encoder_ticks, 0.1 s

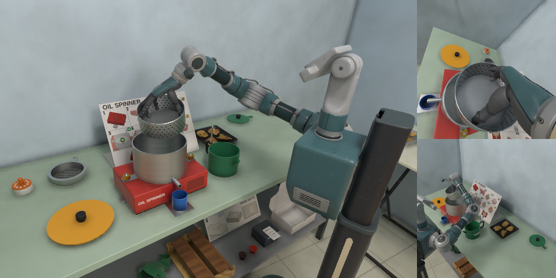R joints 99 4 -61 72 74 -88 25, 569 163 1093, -3 0 -100, 74 67 -2, 96, tips 15 -16 122, 23 126 114, 4 99 125, -15 123 115, -28 70 109. Torso joints 565. Base. Camera -85 820 1488, 50 -73 -46, -80 -59 6
3170,2092,1359,2873,2894,1043,2328,96,15,-16,122,23,126,114,4,99,125,-15,123,115,-28,70,109,565,0,0,2048

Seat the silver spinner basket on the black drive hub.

3142,2082,1343,2877,2866,1072,2338,96,18,-31,114,23,129,112,4,99,125,-18,135,107,-28,70,109,565,0,0,2048
